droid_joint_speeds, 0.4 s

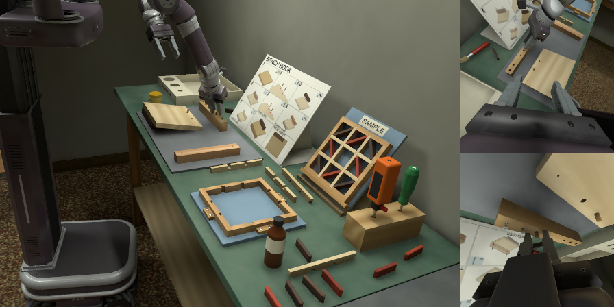R joints -14 79 26 48 -103 -21 -116, 559 16 65, 25 42 -87, -85 52 0, 23. L joints 24 6 80 83 -92 -41 -163, 383 171 238, 36 -56 -75, -83 -56 1, 60. Torso joints 908. Base. Camera 323 -1449 637, 18 87 -45, 98 -17 6

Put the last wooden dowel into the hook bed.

[0.00, 0.02, -0.03, 0.00, -0.02, 0.00, 0.03, 1.00, 0.00, 0.00, 0.00, 0.00, 0.00, 0.00, 0.00, 0.36, 0.000, 0.000, 0.000, 0.000]
